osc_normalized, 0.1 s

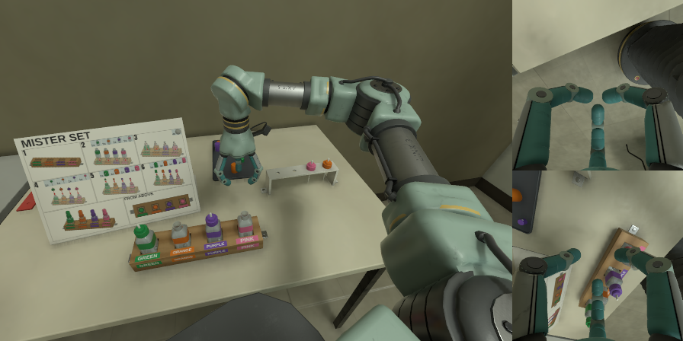R 518 -245 167, 0 0 -100, -90 43 0, 54, tips 0 -35 147, 30 17 146, -30 17 146. L 397 288 206, 0 0 -100, -19 -98 0, 15, tips 0 16 132, 14 -8 132, -14 -8 132. Base. Camera 99 -44 573, 66 -40 -64, -52 -86 0

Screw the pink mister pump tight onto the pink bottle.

[-0.002, -0.170, -0.009, 0.005, -0.006, 0.262, 0.25, 0.000, 0.000, 0.000, 0.000, 0.000, 0.000, 0.000, 0.000, 0.000, 0.000, 0.000, 0.000, 0.000, 0.000, 0.000, 0.78, 0.000, 0.000, 0.000, 0.000, 0.000, 0.000, 0.000, 0.000, 0.000, 0.000, 0.000, 0.000]
